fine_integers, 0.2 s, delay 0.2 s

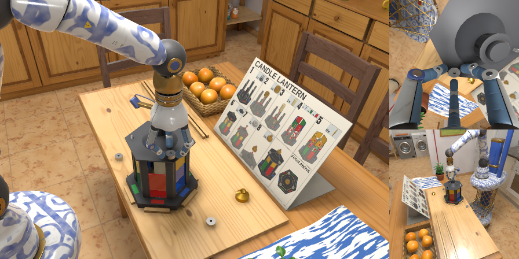R 451 -110 212, 1 2 -100, 96 -27 1, 31, tips 0 -23 146, 20 12 146, -20 12 147. Base. Camera -13 -537 763, 63 48 -61, 62 -78 3
45069,-10995,21187,-25008,-18870,-357,3060,0,-2318,14628,2014,1153,14625,-2045,1159,14672,0,0,0

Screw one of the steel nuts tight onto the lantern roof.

45073,-11085,20352,-25015,-18856,-356,757,0,-1720,14578,1417,848,14533,-1357,780,14583,2,2,0
